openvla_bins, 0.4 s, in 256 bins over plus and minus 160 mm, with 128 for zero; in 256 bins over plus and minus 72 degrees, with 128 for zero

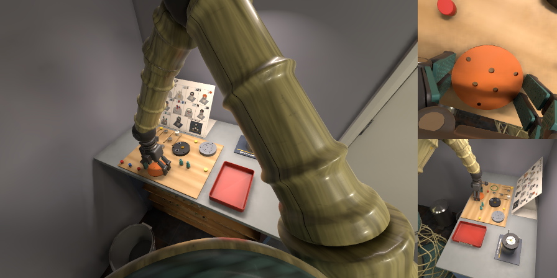R -248 138 768, 0 73 68, 94 23 -25, 94. Base. Head -13 43. Camera 1521, 0 -73 -68

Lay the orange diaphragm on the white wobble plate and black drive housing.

128 123 123 128 128 128 211 128 128 128 128 128
